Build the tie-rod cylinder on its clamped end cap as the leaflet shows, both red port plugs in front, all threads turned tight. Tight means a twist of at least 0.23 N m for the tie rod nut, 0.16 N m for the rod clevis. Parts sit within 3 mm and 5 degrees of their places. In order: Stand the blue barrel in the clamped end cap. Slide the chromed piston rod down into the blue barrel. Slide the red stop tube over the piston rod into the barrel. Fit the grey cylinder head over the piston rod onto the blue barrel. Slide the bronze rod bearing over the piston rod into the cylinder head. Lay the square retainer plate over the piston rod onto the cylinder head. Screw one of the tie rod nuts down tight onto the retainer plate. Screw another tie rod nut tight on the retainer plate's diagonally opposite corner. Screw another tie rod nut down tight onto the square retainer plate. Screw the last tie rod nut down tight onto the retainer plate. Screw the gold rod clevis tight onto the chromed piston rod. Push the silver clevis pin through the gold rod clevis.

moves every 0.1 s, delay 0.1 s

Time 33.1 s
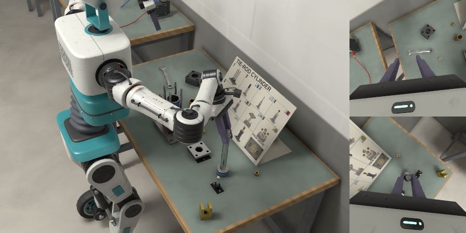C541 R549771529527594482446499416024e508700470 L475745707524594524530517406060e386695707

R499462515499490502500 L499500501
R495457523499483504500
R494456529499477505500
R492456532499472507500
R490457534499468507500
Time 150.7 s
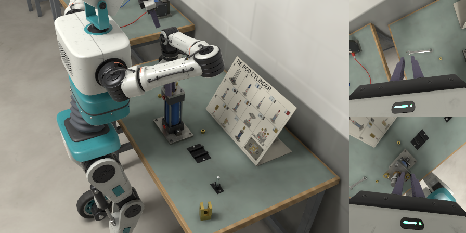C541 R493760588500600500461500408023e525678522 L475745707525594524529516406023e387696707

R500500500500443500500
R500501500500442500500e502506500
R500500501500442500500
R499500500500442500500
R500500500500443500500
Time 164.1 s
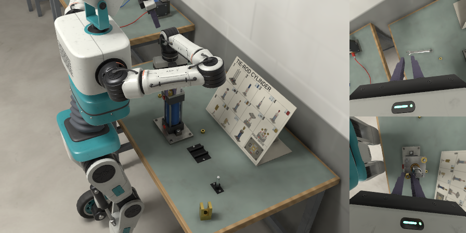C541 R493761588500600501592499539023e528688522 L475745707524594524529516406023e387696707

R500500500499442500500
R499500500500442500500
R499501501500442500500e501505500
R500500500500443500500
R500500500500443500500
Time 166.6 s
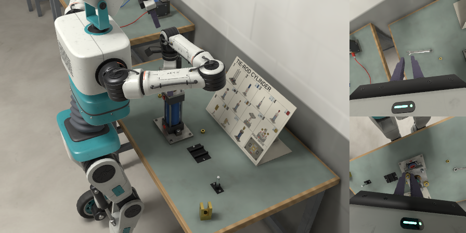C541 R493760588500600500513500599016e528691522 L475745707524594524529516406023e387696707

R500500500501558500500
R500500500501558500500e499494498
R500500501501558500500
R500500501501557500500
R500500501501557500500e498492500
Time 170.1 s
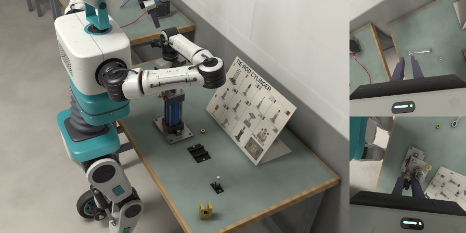C541 R494760588500600500567500574023e528688521 L475745707524594524529516406023e387696707

R499500501500442500500
R499500500500442500500e500504502
R500500499500442500500
R500500500500442499500
R500500501500443499500
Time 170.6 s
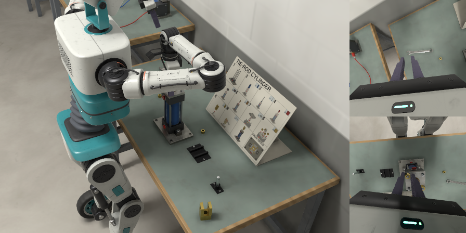C541 R493760588500600501464499593023e528692521 L475745707525594524529516406023e387696707

R500500500499443500500e500503503
R500501500499443500500
R500500500500442500500
R500500500500446500477
R500500500500467499500
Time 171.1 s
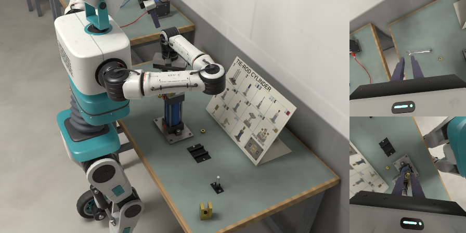C541 R493760588500600500401500512023e529695522 L475745707524594524529516406023e387696707

R500500500500488499500
R500500500500498500500
hold
hold
hold
R500500500500522500500e500494498
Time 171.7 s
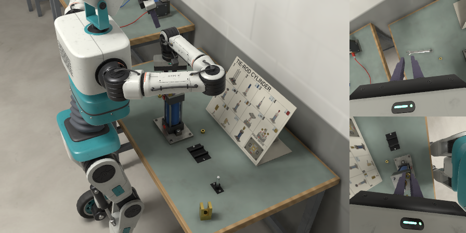C541 R493761588500600500400500492016e529696522 L475745707525594524529516406023e387696707

R500500500500544500500
R500500500500552500500
R500500500500553500500
R499500500500553500500
R499500500500552500500e500494499
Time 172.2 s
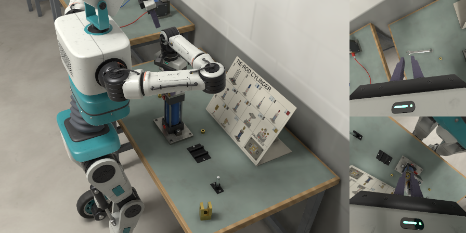C541 R493761588501600500427500568016e529694522 L475745707524594524529516406023e387696707

R499500500501552500500
R499500500501552500500
R499500500500552500500e500494498
R499500500501553501500
R499500500501553501500
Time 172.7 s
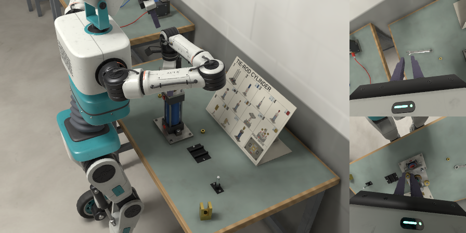C541 R493761588501600500517500599016e528691522 L475745707524594524529516406023e387696707

R499499501501552500500
R499499501500552500500e499492500
R499499501501553500500
R499499501501553500500
R499499501501552500500
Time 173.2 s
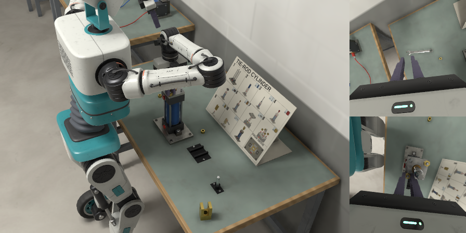C541 R493761588500600500592500539016e528688522 L475745707524594524529516406023e387696707

R500499501501552500500e498492500
R500499501501553500500
R500499501501554500500
R500499501501551500500
R500499501501537500500
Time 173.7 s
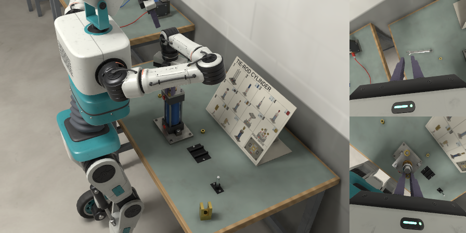C541 R493761588500600500584500446016e527685522 L475745707525594524529516406023e387696707

R500499501501522500500
R500499501500516500500
R500499501500515500500
R500499501501514500500e499496498
R500499501501514500500
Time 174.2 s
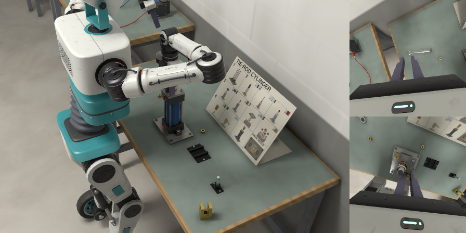C541 R493761588500600500559500419016e527684522 L475745707524594524529516406023e387696707

R500499501500514500500
R500499501500514500500
R500499501500515500500
R500499501500515500500
R500499501500514500500
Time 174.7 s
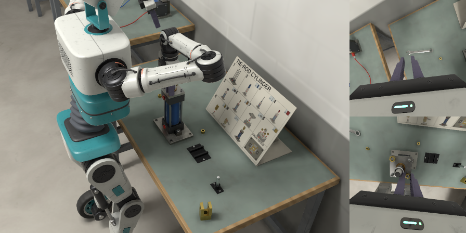C541 R493761588500600500539500408016e527683522 L475745707524594524529516406023e387696707

R500499501501516500500
R500499501501525500500
R500499500500532500500e498493500
R500499500500524500500
hold
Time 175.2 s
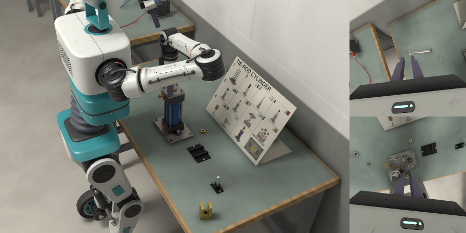C541 R493761588500600500503500400017e526681522 L475745707525594524529516406023e387696707

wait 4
R500498500
hold
hold
R500498500500502500510
R500498500500502500506
hold
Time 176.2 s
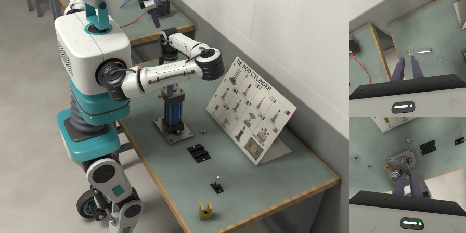C541 R493761588500600500499500400017e526681522 L475745707524594524529516406023e387696707

hold
hold
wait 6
R500501500
hold
R500501501
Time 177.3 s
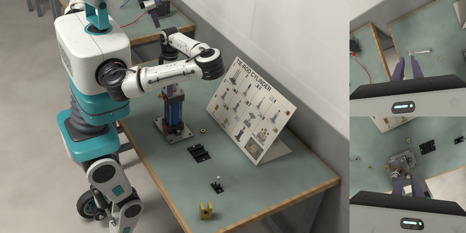C541 R493760588500600500497500400023e526681522 L475745707525594524529516406023e387696707

hold
hold
R500491500
R500480500
R500471500
R500467500500500500521
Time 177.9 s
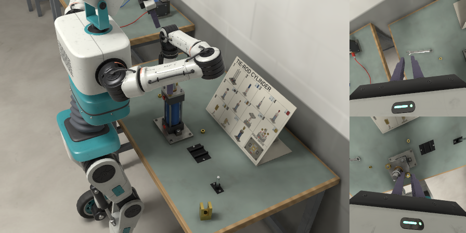C541 R493756588500600500497500400023e525679521 L475745707524594524529516406023e387696707

R500468500
R501473500
R507480501
R515487502501499499500
R528497503504498497500
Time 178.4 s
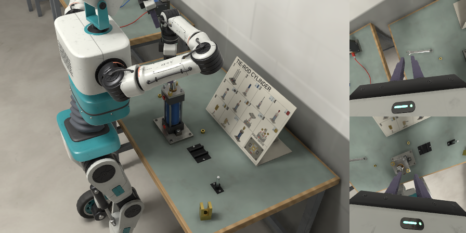C541 R494741588500600500497500400044e523673519 L475745707525594524529516406023e387696707

R539507504506498494500
R544518506508497491500e502513480
R544527507510496488500e502516478
R540534506510496487500e503520480
R534540505509496488500e503523484
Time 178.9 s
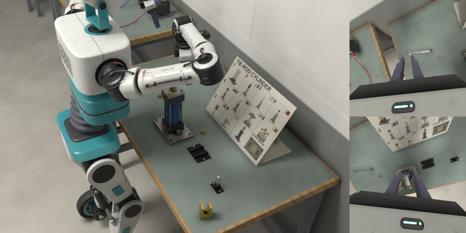C541 R514747591512598513503513401044e524679510 L475745707525594524529516406023e387696707

R527544504506495491500
R521547503502495494500
R515550502497495499500
R511552500494495503500e506520515
R507552499491495507500
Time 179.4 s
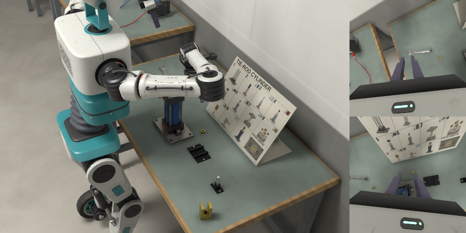C541 R528771593523595521514518403044e527692507 L475745707525594524529516406023e387696707

R504552498490496510500
R501552497490496511500
R500551497491497511500
R500544499493497508500
R499537499496498504500
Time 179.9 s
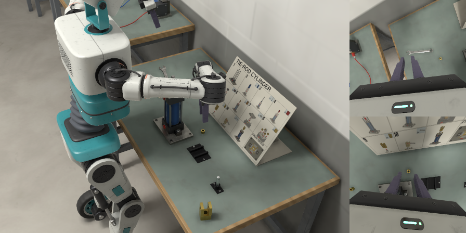C541 R531800592504600504519503402044e529705519 L475745707525594524529516406023e387696707

R499528499e499512510
R500519500500500500500
R501509501
hold
hold
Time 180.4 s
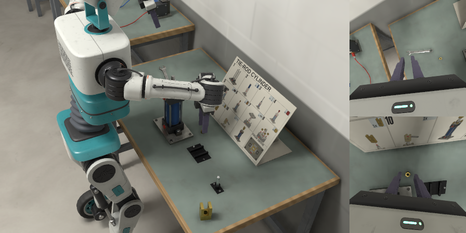C541 R530813592500600500521500402044e528712525 L475745707525594524529516406023e387696707

hold
hold
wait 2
R500506499
R500511499
R499512499
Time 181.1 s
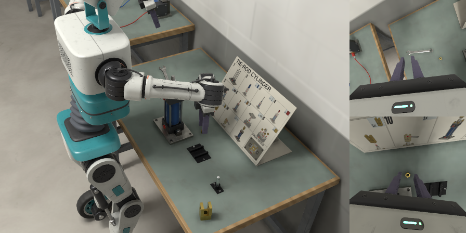C541 R531815592500600500521500402044e528712525 L475745707525594524529516406023e387696707

R499509500
R500505501
hold
R500500500
hold
R500500500500499500460
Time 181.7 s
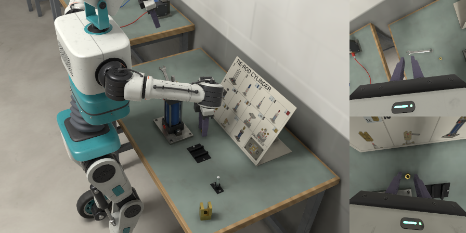C541 R530818592500600500521500402044e528714526 L475745707525594524529516406023e387696707

R500500500500499500460
R500500500500500500460
hold
R500500500500500500465
hold
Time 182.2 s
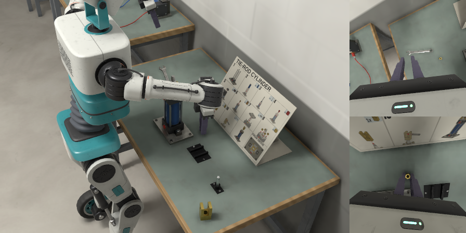C541 R530818592500600500522500402016e528714526 L475745707525594524529516406023e387696707

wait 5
R500491500
R500482501500499500500
R500477506500491500500
R499476511500481500500
R497473517500472500500
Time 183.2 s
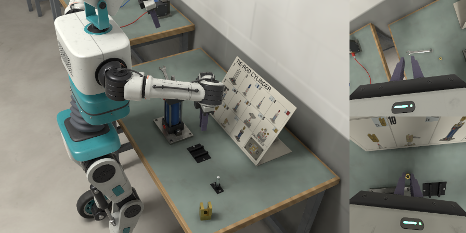C541 R530812593500600500527500404016e529711525 L475745707525594524529516406023e387696707

R496472520499467500500
R497473519499464500500
R497475518500463500500
R497477516500463500500
R497479515500463500500e499488511
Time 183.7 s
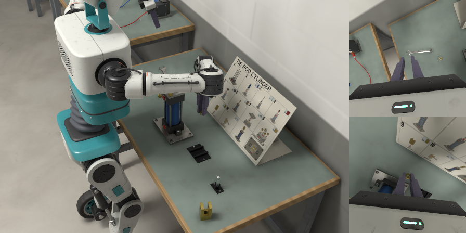C541 R529797602500600500578500438016e529704532 L475745707524594524529516406023e387696707

R496480514500463501500e499488510 Le499499500
R496480513500463500500
R496480512500463500500
R496480511500463500500
R496480510500463500500
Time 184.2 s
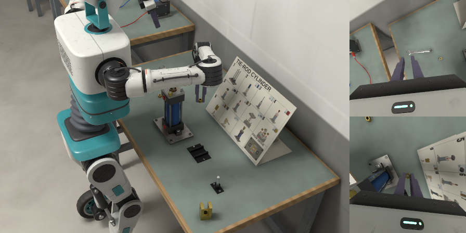C541 R526786610500600500600500503016e528699537 L475745707524594524529516406023e387696707

R495481509500463500500
R495481509500463500500
R494480508500463500500
R494480507499463500500
R493480506499463500500
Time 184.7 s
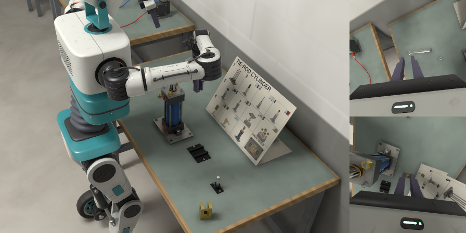C541 R524775615500600500574499567016e527695541 L475745707524594524529516406023e387696707

R493480504500463500500
R493480503500463501500
R492480501500463501500
R492480500500464500500
R491480498500465500500
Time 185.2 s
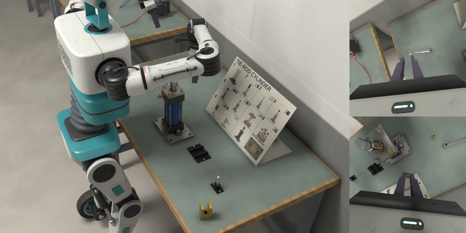C541 R520764617500600500512500599016e526691542 L475745707525594524529516406023e387696707

R491481495499466500500e498489498
R490483492500467500500
R490484490500468500500
R489485487500468500500
R489487484499467500500
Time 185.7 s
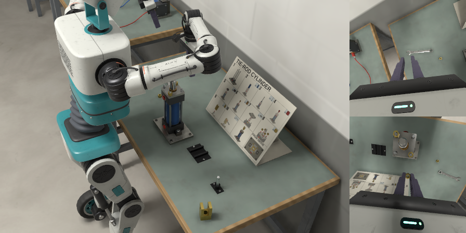C541 R515754614500600501450500587016e526687539 L475745707524594524529516406023e387696707

R488489481499466500500
R488492477499466500500
R488495473500467501500
R488500472500469501500
R490506476499475500500e501502482
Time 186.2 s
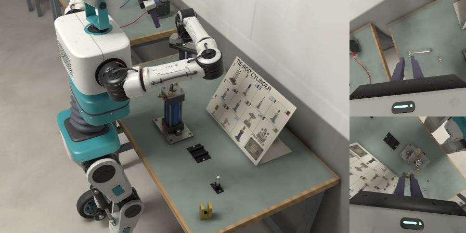C541 R508748602500600501408500540016e527686529 L475745707525594524529516406023e387696707

R493510482499482500500
R496512490499490501500
R498513496500496501500
R500508500500499500500
hold
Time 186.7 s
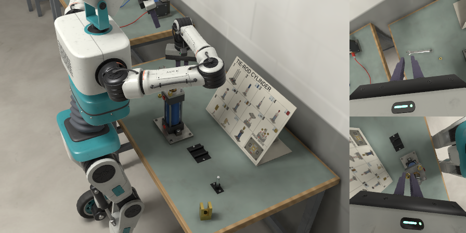C541 R505753594500600500401500511016e528689522 L475745707525594524529516406023e387696707

hold
R500500500
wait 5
R500503500
R500505501
R500507501
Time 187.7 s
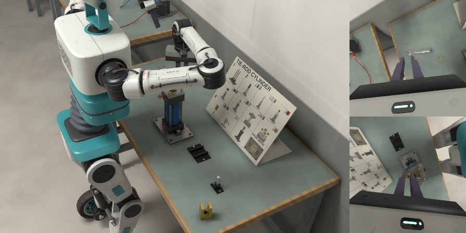C541 R505755594500600500401500511016e528690523 L475745707525594524529516406023e387696707

R500507501
R500507500
R500507500
R500507500
R500506500
